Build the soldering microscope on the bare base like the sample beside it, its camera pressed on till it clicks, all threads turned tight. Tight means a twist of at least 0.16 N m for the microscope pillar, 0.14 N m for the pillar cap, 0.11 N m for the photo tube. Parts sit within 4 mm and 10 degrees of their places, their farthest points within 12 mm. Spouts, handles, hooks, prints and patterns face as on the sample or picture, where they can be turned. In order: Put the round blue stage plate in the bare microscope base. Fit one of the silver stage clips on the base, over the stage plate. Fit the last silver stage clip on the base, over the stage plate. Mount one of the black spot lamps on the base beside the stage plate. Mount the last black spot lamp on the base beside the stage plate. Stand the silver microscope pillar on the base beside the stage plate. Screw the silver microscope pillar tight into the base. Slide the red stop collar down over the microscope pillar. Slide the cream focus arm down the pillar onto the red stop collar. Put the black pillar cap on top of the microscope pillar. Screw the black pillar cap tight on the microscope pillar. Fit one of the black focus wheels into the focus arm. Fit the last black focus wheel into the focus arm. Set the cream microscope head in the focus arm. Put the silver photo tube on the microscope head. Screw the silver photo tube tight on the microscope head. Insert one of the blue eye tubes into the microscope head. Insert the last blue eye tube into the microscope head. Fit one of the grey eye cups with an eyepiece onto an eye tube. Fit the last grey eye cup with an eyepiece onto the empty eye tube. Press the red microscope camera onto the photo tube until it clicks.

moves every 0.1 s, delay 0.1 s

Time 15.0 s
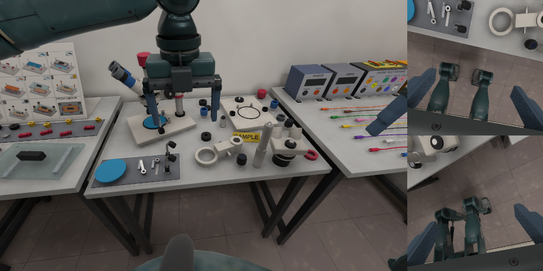C541 R590556308476597504596524489110e633527241 L492555326501600500599499510110e423513298

R494508501499499505500e503519506
R492507502499498505500e502518510
R490507503499497504500e502517511
R489506503499496503500e501514513
R488504504500495502500e501511514
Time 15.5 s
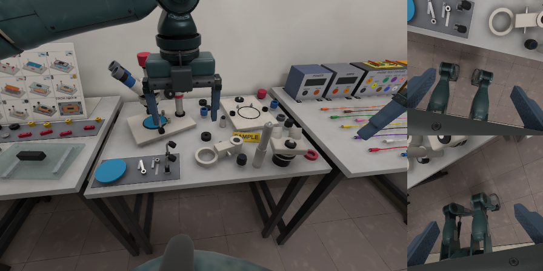C541 R586560309468595502594532492110e634535245 L492555326501600500599499510110e423513298

R487503504500495502500e500509515
R486502504500495501500e500507516
R487501504499495500500
R488499505500495499500
R488498505500495498500e497500518
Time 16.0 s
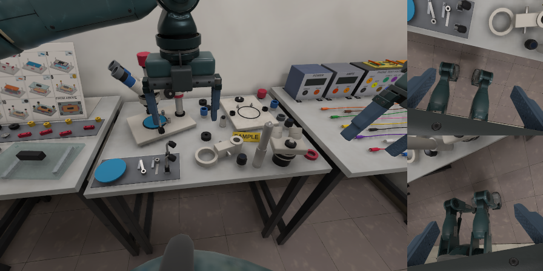C541 R580560311466594498594534499110e633538252 L492554326501600500599499510110e423513298

R489497504500495497500e497495516 Le499498499
R490496503500495496500e496492514 Le499499499
R492495504501495495500e495491514
R492493504501495494500e495488514
R494493503501496494500e496488511
